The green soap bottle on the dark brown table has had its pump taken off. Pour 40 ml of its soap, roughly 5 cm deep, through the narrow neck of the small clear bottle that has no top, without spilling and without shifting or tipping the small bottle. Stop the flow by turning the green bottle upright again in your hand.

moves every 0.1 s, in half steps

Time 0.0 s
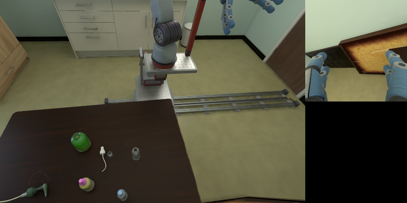C551 R577544373544543421412538472126t518426647i518574647m482574647r482426647e495508499

hold
R498504490t500504500i500496500m500496500r500504500
R497512475501502502500t500507500i500493500m500493500r500507500
R492524455500506504500t500510500i500490500m500490500r500510500
R486532438500508504500t500510500i500490500m500490500r500510500
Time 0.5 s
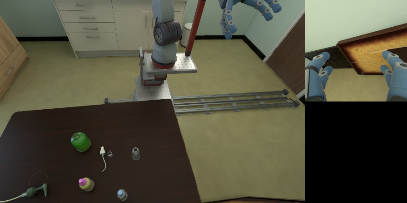C551 R576547367541544420411536474113t518435647i518564647m482564647r482436647e499506497

R476540425500510504500t500504500i500499500m500499500r500501500
R467546416500510504500t500508502i500484502m500484502r500516502
R458550416500512504500t500495500i500499500m500499500r500501500
R452550417500512504500t500498499i500498499m500498499r500502499
R446550422498512505500t500500498
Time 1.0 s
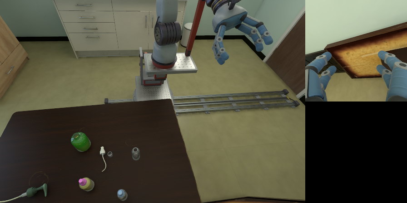C551 R567560345532546417407533483104t518437647i518558647m482558647r482442647e514499482

R438552425498512505500t500512501i500485501m500485501r500515501
R432552430500514504500t500528500i500461497m500461497r500539497
R429552434500514504500t500505500i500495500m500495500r500505500
R425552440498514505500t500491499i500516499m500516499r500484499
R423552444498514505500
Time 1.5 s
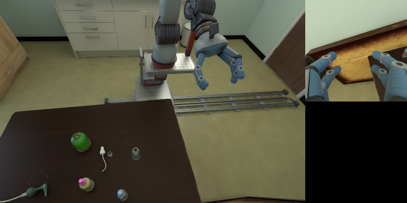C551 R549574328520546414404529493088t518446647i518550648m482550648r482450648e522496463

R421552449500514504500t500492499
R418554452500514504500i500505499m500505499
R415554460500516504500
R415556465500516504500
R413554470498516505500
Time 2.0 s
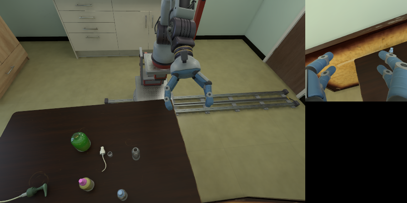C551 R527589316507547412403525505101t518442646i518559647m482559647r482442647e523497445

R412556473499516507500
R411556480501516506500
R410556483501514506500
R409556490500516504500
R409556494500516504500
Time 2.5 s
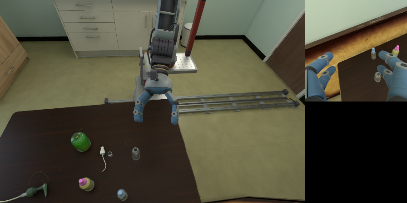C551 R503603312493547412404521518101t518442646i518559647m482559647r482442647e518501428

R409556499501516506500
R410556501501516506500
R410556507501516506500
R411556513502516508500
R411556518502516508500
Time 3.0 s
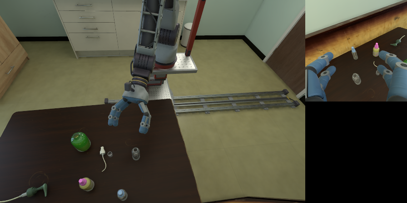C551 R479618313479547414406515531101t518442646i518559647m482559647r482442647e509507414

R411556522502516508500
R413556526503516507500
R415556531503518507500
R417554535503518507500
R419554538503516507500
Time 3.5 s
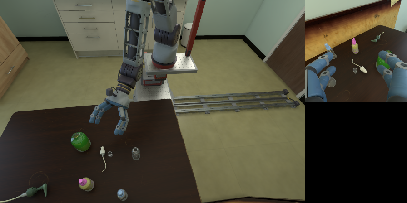C551 R456632321464547420411508545101t518442646i518559647m482559647r482442647e496515405

R420554542503516507500
R422556546503516507500
R429552547503516507500
R440544542503514507500
R456532534503510505500
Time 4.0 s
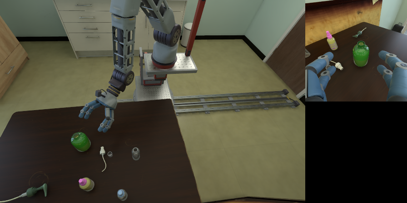C551 R437646332451547426417501556101t518442646i518559647m482559647r482442647e483524399

R470524525504508503500
R483514515
hold
hold
hold
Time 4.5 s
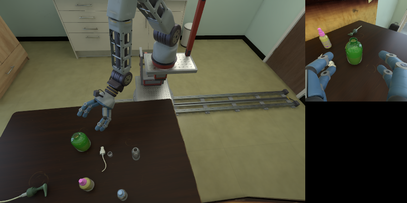C551 R434648335449547428419500558101t518442646i518559647m482559647r482442647e479527399

R496506491498500501500t500505500i500499500m500499500r500501500
R490514478495500504500t500508500i500496500m500496500r500504500
R486522465494500505500i500496500m500496500
R481528456492500506500t500502500i500496500m500496500r500504500
R474534450490500507500i500495500m500495500r500504500
